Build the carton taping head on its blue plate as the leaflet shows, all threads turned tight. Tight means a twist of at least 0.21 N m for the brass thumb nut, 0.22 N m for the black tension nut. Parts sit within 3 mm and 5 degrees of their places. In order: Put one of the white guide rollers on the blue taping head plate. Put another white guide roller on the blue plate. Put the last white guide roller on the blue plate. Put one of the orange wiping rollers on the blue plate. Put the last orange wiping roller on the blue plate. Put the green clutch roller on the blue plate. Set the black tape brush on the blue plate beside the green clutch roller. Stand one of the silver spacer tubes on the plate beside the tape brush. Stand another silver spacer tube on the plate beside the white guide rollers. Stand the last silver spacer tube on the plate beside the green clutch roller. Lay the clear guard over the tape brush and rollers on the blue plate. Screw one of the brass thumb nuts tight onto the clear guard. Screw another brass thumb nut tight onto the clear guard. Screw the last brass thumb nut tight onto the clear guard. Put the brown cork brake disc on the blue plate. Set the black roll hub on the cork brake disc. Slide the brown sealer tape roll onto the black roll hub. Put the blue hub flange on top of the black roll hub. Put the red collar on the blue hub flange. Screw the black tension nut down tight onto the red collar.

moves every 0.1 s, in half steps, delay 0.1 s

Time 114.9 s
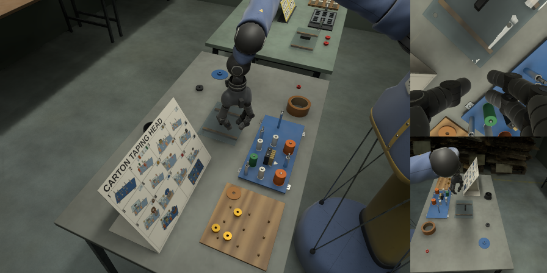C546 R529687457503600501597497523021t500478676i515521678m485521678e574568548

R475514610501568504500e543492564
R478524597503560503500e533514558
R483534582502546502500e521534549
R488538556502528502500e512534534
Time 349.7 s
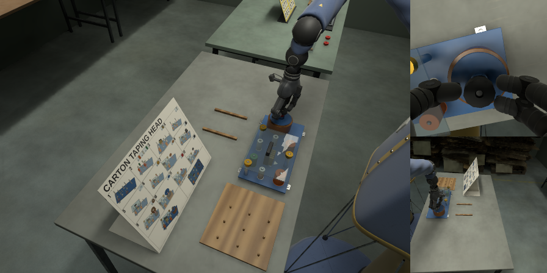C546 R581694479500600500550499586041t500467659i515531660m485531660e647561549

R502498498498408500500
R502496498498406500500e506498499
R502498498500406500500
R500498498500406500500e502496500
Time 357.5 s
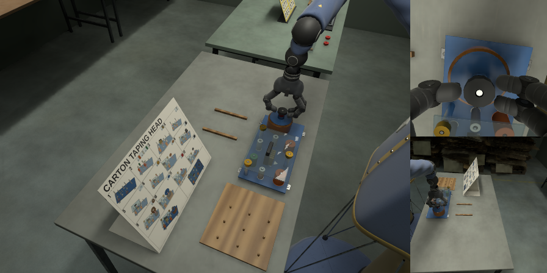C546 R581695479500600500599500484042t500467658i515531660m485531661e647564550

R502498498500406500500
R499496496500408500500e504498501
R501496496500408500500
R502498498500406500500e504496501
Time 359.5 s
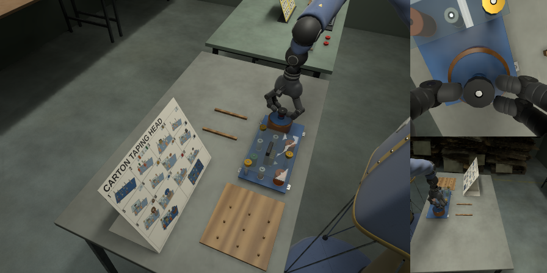C546 R581695479501600500431501572035t500471658i515528660m485528660e647559548

R500498498502508500500t500498500i500495500m500495500
R500498498500514500500i500501500m500495500
R500498498500530500500t500500499i500499499m500499499
R502498498500550500500t500505498i500498499m500499499
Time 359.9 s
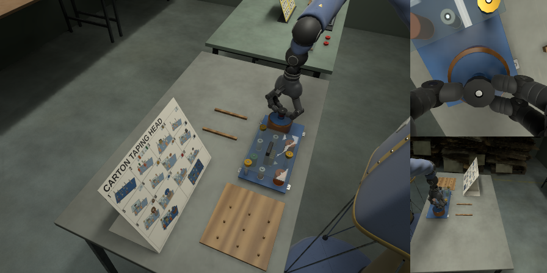C546 R581695479501600500438501578033t500469659i515525660m485524660e647560548

R501498496502572500500t500506497i500496498m500498498e503504503
R499496496502586500500t500506498i500495499m500496499
R499496496502592500500t500506498i500495498m500496498e505506505
R500496498500594500500t500506498
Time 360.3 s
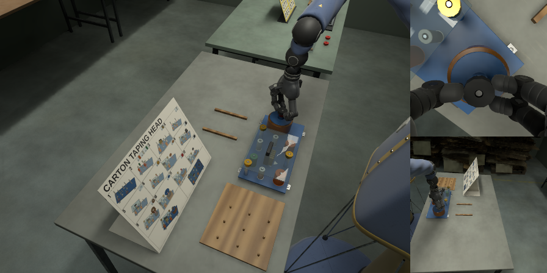C546 R581695479501600500489500599031t500471658i515525660m485524660e647561548

R500496498500596500500t500508498i500494498m500494498e507510505
R500496498502596500500
R498496498502594500500i500494498e505508505
R500498498500594500500
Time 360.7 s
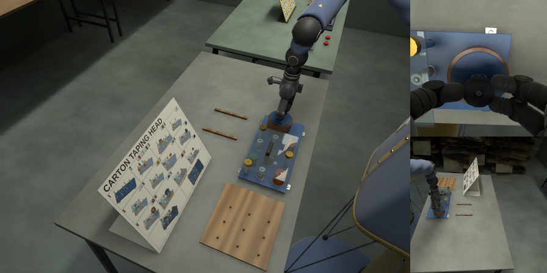C546 R581695479501600500558499582030t500472658i515524660m485524660e647562549

R500498500500594500500e507508505
R500498500502594500500
R500498498502594500500
R500498500500594498500e507510505
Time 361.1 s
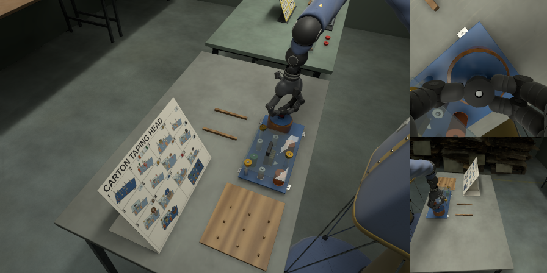C546 R581695479500600500595500532029t500472659i515524660m485524660e647563550

R500498500500594498500
R500498500502594500500e507508505
R502498500502596500500
R502498500500594500500e507508503
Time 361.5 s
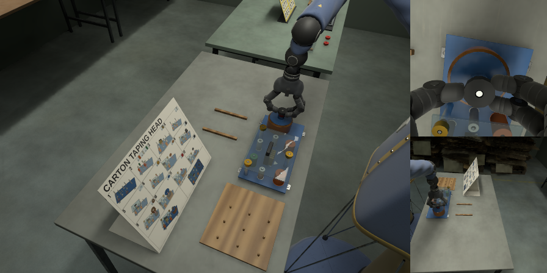C546 R581695479500600500588500453029t500472659i515524660m485524660e648565550

R502498500500594500500
R502498500500594498500
R502498498500596498500e505508503
R502498498502594500500
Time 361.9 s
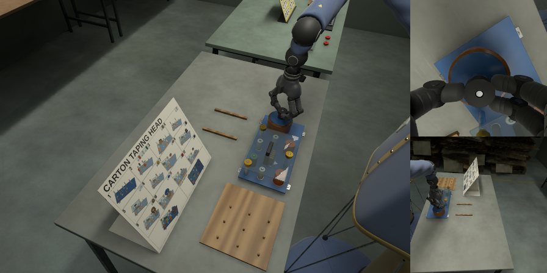C546 R581695479501600500535499406029t500472659i515524660m485524660e648565551

R502498498502594500500
R502498498500594500500e510510506
R503498497500594500500
R503498497500594500500e507508503
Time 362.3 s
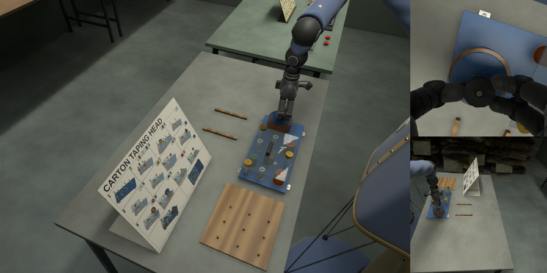C546 R581695480500600500465500406029t500472659i515524660m485524660e648567551

R502498498500594498500
R502498498500594498500e507508505
R502498498502596500500
R501498496502596500500
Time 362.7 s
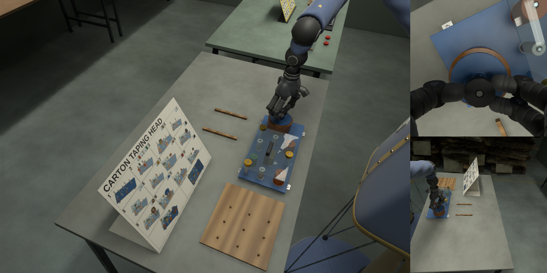C546 R581695480501600500412501452029t500472659i515524660m485524660e648567552

R501498496500596500500e507510505
R501498496500594500500
R501498496502582500500
R500498498502546500500e505504503
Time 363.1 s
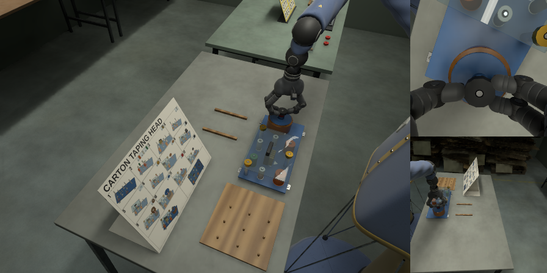C546 R581695479501600500402501522029t500472659i515524660m485524660e648569552

R500498498500514500500
hold
hold
Rt500504498i500496498m500496498
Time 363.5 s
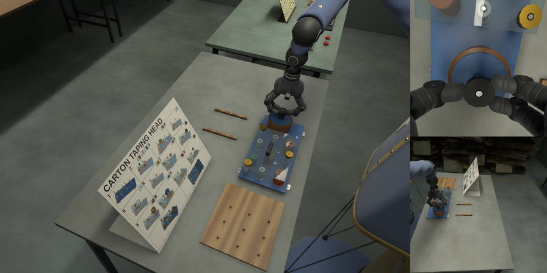C546 R581695479501600500406501534029t500472659i515524660m485524660e648569552

R502498498500496500500t500501500i500499500m500499500
R502498498500488500500t500499500i500501500m500501500
R502498498500476500500t500498500i500502500m500503500
R500498498500448500500t500496500i500503500m500504500e504500501
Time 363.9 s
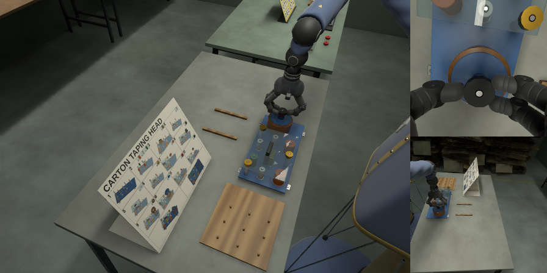C546 R581695479501600500404501528032t500471659i515526660m485525660e649569552

R499498496500420500500t500495500i500505500m500506500
R499496496500406500500t500497500i500505500e502498502
R502496498500404502500t500499500i500503500m500503500
R502496498500404502500t500501500e509498502
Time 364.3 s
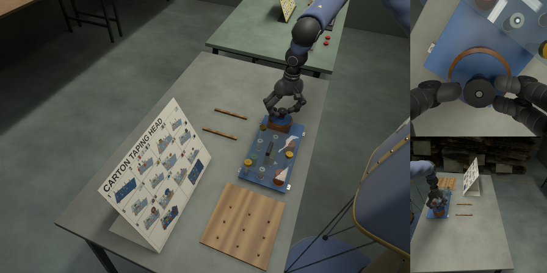C546 R581695479501600500405501468042t500467659i515531660m485531660e648568552

R500498498500404500500
R500498498500404500500e504496499
R500498498500404500500
R500498498500404500500e504498501
